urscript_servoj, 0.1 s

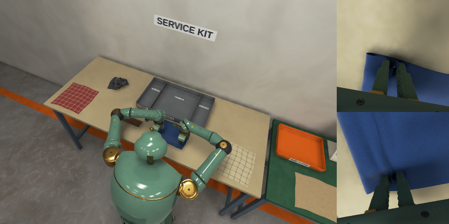R joints 129 26 -109 106 -99 93 -42, 498 -92 18, -6 0 -100, 100 -3 -6, 14. L joints 108 31 -83 107 134 -120 25, 503 108 19, -3 0 -100, 100 -3 -3, 14. Torso joints 157. Base. Camera -241 -193 1287, 59 18 -78, 37 -93 7
servoj([2.2459, 0.4582, -1.9028, 1.8418, -1.7201, 1.6157, -0.7399]) # right
rq_move(223) # right
servoj([1.8793, 0.5428, -1.4532, 1.8715, 2.3417, -2.0894, 0.4404]) # left
rq_move(222) # left
set_torso([0.157])
set_base([0.000, 0.000, 0.0000])

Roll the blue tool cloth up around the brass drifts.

servoj([2.2511, 0.4560, -1.9096, 1.8400, -1.7624, 1.5889, -0.7188]) # right
servoj([1.8742, 0.5375, -1.4478, 1.8643, 2.2866, -2.0884, 0.4318]) # left
set_base([0.000, 0.000, 0.0002])
